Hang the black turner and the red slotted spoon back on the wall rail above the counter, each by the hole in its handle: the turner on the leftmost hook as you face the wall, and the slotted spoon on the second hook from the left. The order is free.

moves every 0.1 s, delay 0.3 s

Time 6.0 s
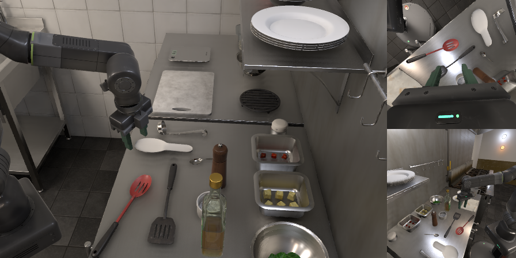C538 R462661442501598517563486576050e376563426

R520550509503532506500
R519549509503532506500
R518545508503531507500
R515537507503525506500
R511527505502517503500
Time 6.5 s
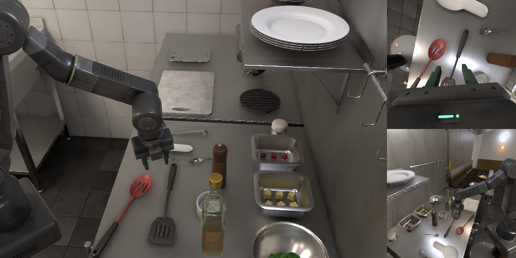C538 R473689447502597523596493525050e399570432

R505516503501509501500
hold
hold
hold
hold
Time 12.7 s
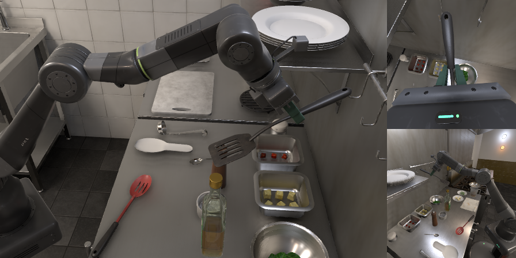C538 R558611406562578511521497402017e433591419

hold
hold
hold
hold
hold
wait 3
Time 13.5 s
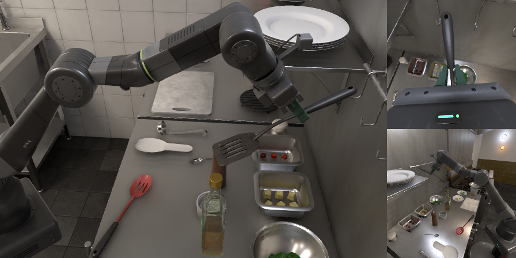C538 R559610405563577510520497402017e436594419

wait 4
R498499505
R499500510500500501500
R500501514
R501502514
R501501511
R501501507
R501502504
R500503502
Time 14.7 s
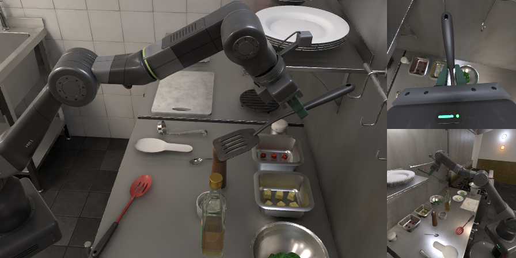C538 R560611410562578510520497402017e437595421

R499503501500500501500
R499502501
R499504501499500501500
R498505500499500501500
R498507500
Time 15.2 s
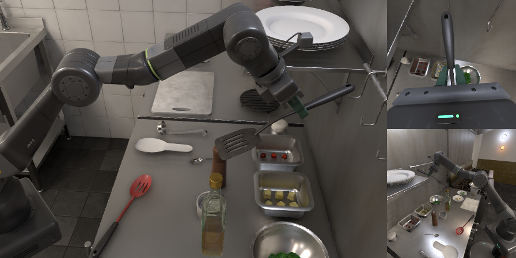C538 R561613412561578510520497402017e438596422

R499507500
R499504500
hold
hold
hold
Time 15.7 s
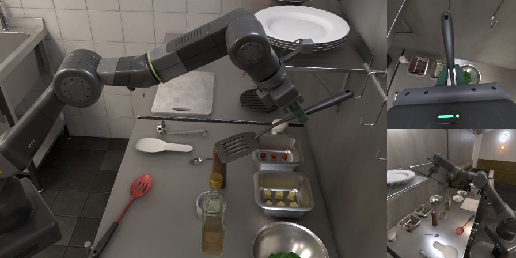C538 R562616412560579510520497402017e438596422

R502504501501500493500
R506510502502500486500
R507513501502500483500
R509514501502500482500
R511516502503500483500
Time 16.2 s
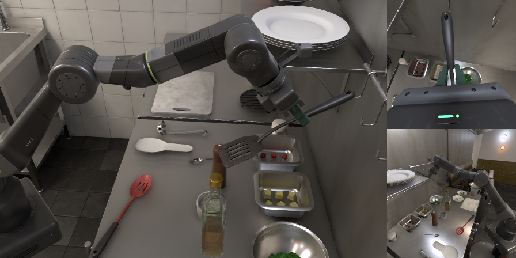C538 R563618413565575510520497402017e436594422

R512515502502501485500
R514513502502502488500
R516513504502502490500
R518512504502502492500
R519510504502501494500
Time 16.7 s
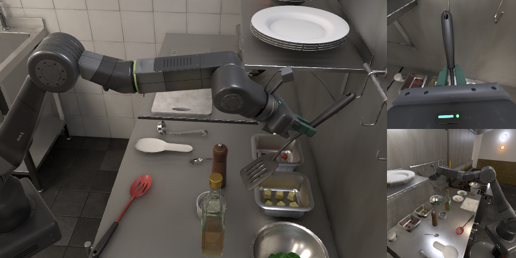C538 R570626414585551512517495402017e428587422

R521508504501501496500
R523506504501501497500
R525506504502501498500
R524504503501501498500
R514502502
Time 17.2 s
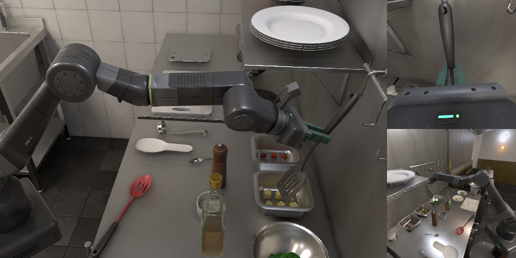C538 R581633416591541512514497401017e435593423

hold
hold
hold
hold
R499499500
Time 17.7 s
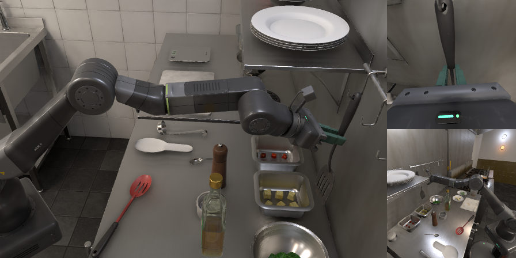C538 R589635417592538511513498401017e443603424

hold
hold
hold
R498498500501500500533
hold
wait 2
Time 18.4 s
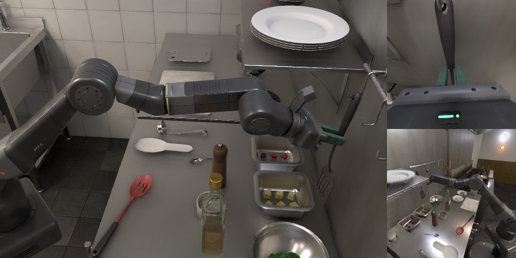C538 R590635417592539511513498401017e444603424

hold
R499499500
hold
hold
hold
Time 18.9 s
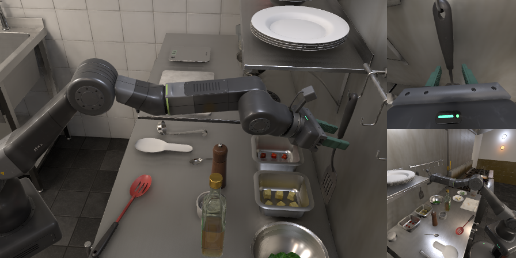C538 R590635417592539511513499401050e444603424

hold
hold
hold
R487499496499500502500
R475500491498501506500
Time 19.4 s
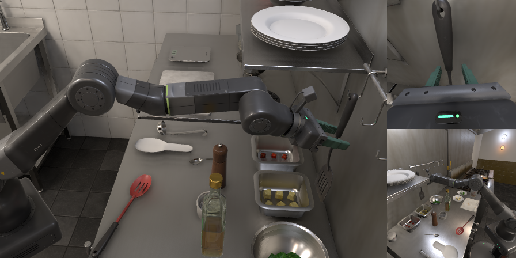C538 R590635417592539511513499401050e444603424

R462500486497502510500
R453503485495502513500
R446504488489498514500
R443505494481493514500
R443507500473485514500
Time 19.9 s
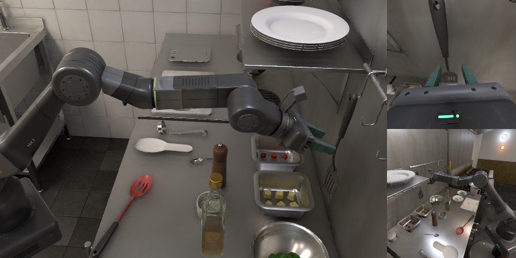C538 R578636412587548508512496401050e438596423

R443508505467478514500
R442508506465473515500
R442507506465469515500
R442507506466467515500
R442508506467465516500
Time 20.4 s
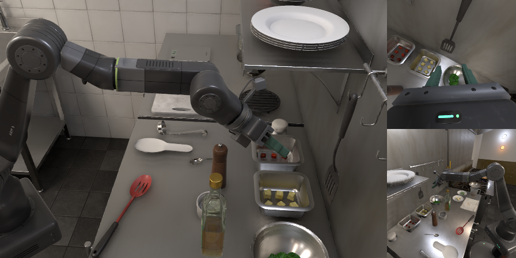C538 R549639411572570500539460417050e419580423

R442508506469464516500
R442508506471462517500
R443511506473461517500
R444514506476460518500
R445518506478459518500
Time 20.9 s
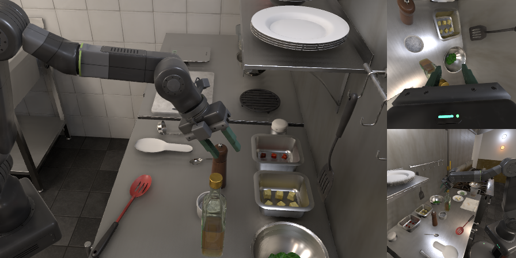C538 R519644413553584492584446489050e401570425

R446521506479459518500
R447525506481458518500
R450528504483457519500
R453532504486457519500
R455534504488457519500
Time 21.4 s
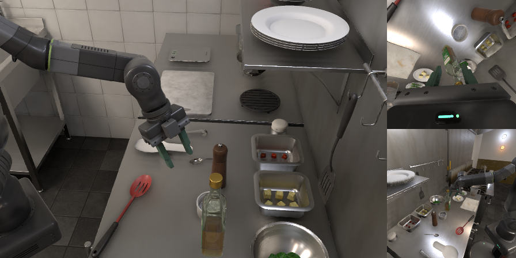C538 R489653416533593485572485568050e386565426

R457537503489457519500
R459539502491456518500
R462541502493456518500
R465542502495456519500
R467544502496456519500
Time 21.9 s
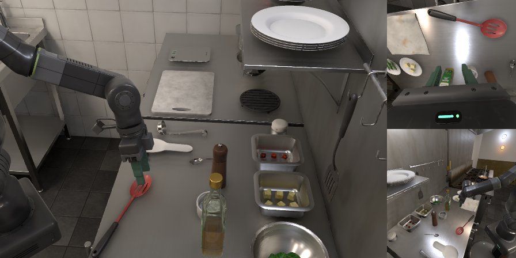C538 R465672417514597480499520598050e381564426

R470545502498456518500
R473542501499460516500
R477537501500467514500
R484527501500476511500
R490517500500485507500
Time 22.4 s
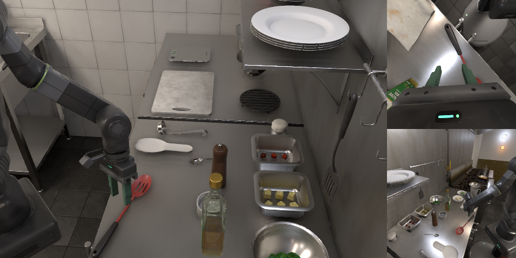C538 R448695418498597477423513562050e390566430

R495507500501494503500
hold
R499499500500500500500
hold
hold
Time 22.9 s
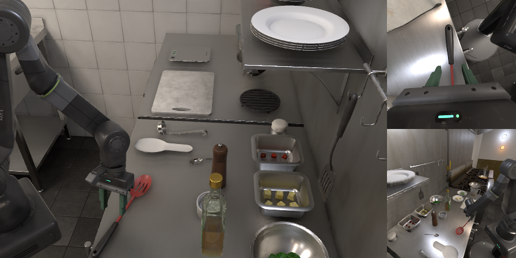C538 R442706418491597476406500535050e400570434

hold
hold
R500500500
hold
hold
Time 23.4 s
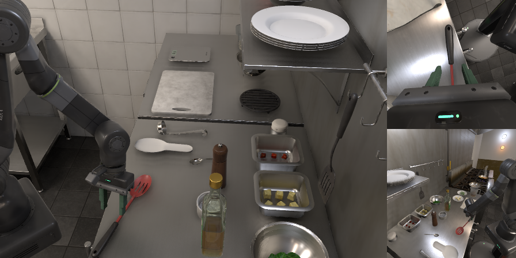C538 R442706418491597476406500535050e400570434

hold
hold
hold
hold
R500511502500500500492
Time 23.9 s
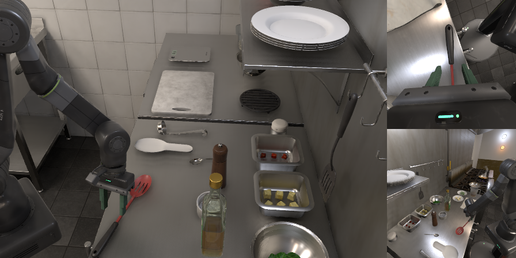C538 R442706418491597476406500535050e400570434

R501522503500501500486
R501528502
R501527500
R499523498
R498517497
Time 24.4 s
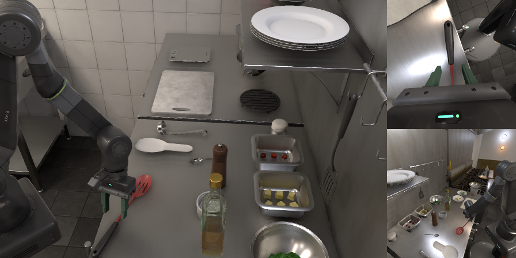C538 R442712419491597476407500536050e405573436

R498508498
R499502500
hold
hold
hold
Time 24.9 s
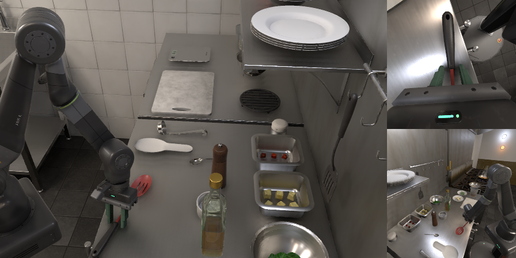C538 R442721418491597476407500536036e415579438

hold
R499500500500501500464
hold
R499499500500500500500
hold
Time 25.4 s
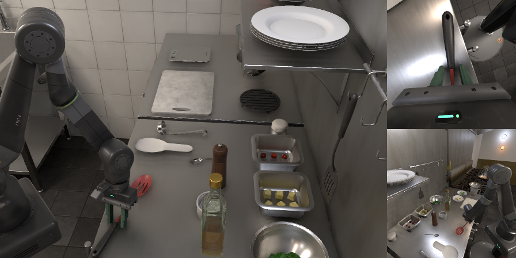C538 R442721418491597476407500536036e415579438

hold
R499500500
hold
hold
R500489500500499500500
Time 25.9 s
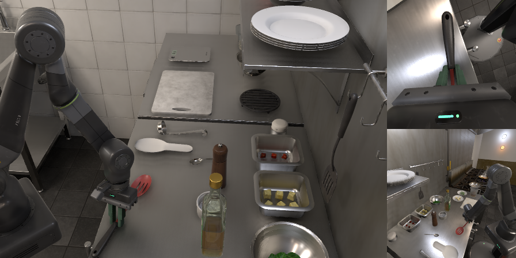C538 R442721418491597476407500536017e415579438

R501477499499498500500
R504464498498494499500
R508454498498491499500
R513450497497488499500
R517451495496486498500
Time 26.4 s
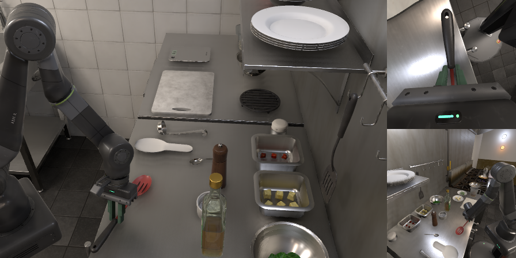C538 R443715418491596475406500534018e411576437

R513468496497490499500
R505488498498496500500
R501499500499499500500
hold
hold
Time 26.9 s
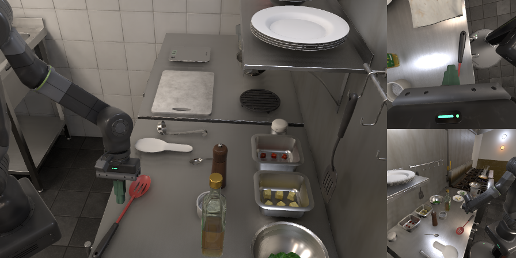C538 R449693416499595469401504515000e392567432

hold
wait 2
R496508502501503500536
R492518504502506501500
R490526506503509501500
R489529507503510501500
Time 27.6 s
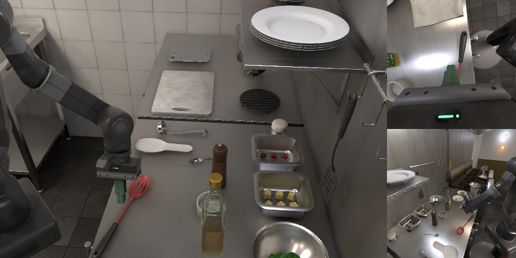C538 R450694416499595469401504515000e392567432

R489529505503509501500
R491528503502507501500
R493524500501505500500
R495521499501503500500
R496517497
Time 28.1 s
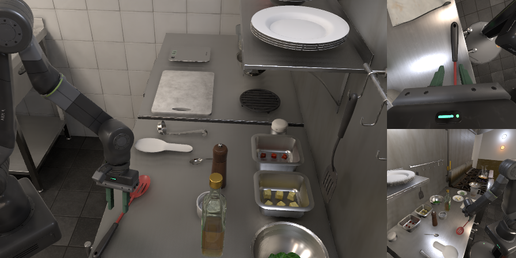C538 R445707419493596474404501529036e402571435

R497515497
R498514497
R498512497
R498507498
hold
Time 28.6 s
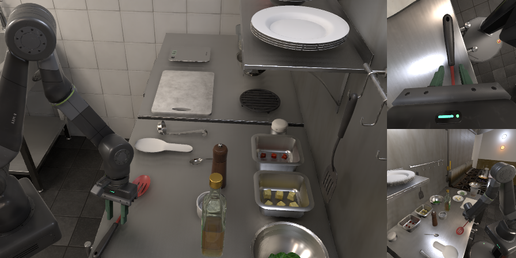C538 R443718418491597476406500534036e412577438

hold
R499500500500500500464
hold
hold
hold
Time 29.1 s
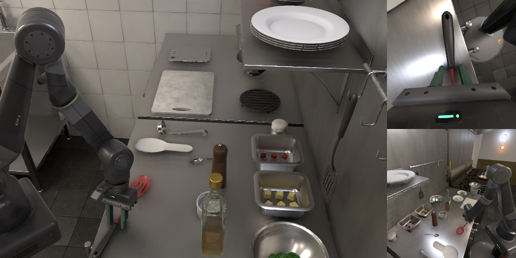C538 R442721417491597476406500534036e415579438

hold
hold
hold
hold
hold
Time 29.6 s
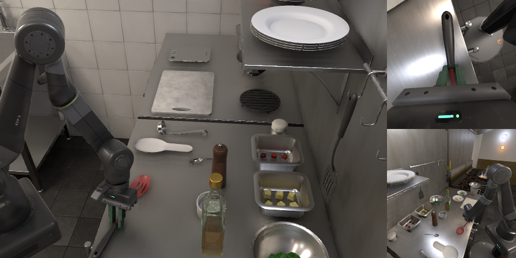C538 R442721417491597476406500534017e415579438

hold
R500490499500499500500
R501477499499497499500
R503463498498495499500
R507454498498492499500
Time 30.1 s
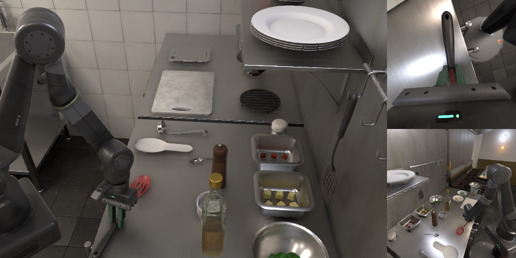C538 R442721417491597476406500534017e415579438

R514451497497488499500
R518450495496485498500
R520450495495484498500
R520450495495485498500
R521451495495485498500
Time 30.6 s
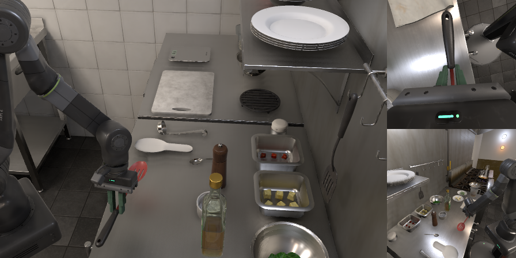C538 R446702416496596472402502522017e398569433

R522452495496484498500
R525452495496484498500
R528454494495484498500
R531457493495484498500
R534459493495484498500
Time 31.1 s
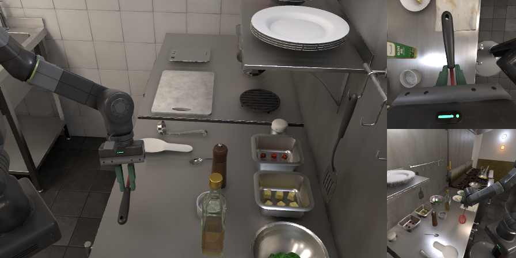C538 R458676413509593465401506492017e381564428

R537461493496484498500
R539463492496484498500
R541465491496484497500
R542467492495485497500
R544469492495485498500
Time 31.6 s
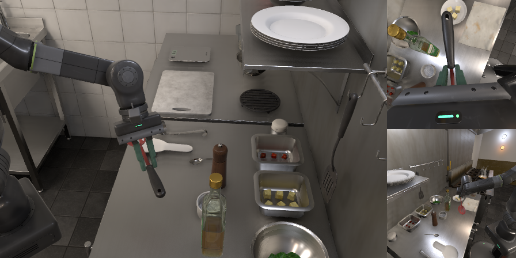C538 R475653410523590462408508462017e378563426

R545471492496485498500
R545473491496485498500
R545473491496486497500
R546474491496486497500
R547475491496486498500
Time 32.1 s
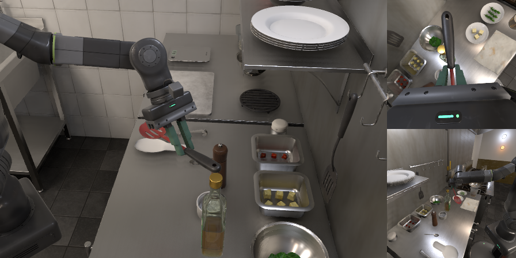C538 R499635405536586464423506437017e388565426

R547477491496486498500
R547478492496486497500
R547478492497486497500
R546479492497487498500
R542480492497488498500
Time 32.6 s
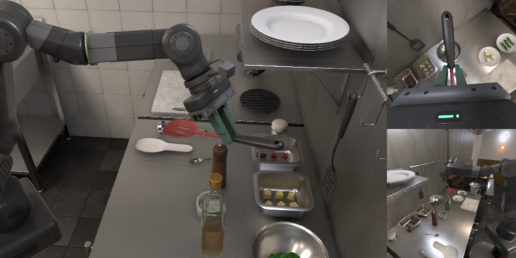C538 R525622401548582469442503419017e405572426

R537482493497489498500
R526486495498492498500
R515491497498496498500
R506493499499498499500
R502496500
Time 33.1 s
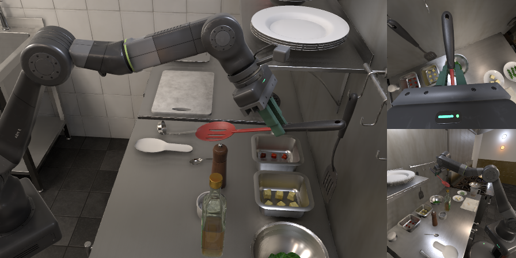C538 R549612397556579477463500407017e426585423

hold
R499499500500500499500
hold
hold
hold
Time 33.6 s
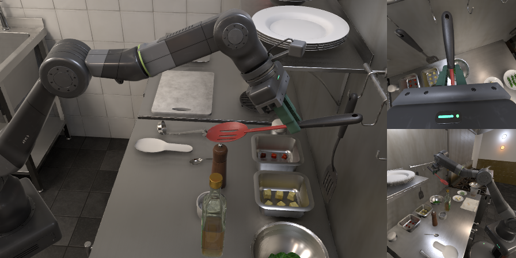C538 R554610396558578478467499406017e433591423

hold
R497499500
hold
hold
hold
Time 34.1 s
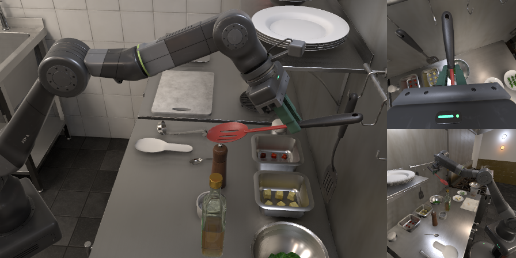C538 R554610396559578478467499406017e432590423

hold
hold
hold
hold
hold
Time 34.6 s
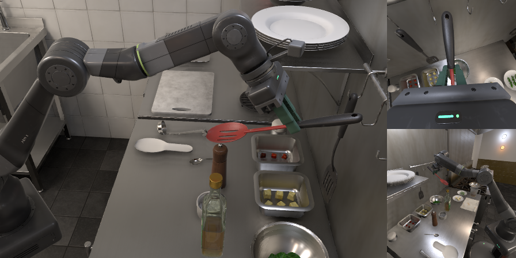C538 R554610396559578478467499406017e432590423

hold
hold
R497498500
hold
hold
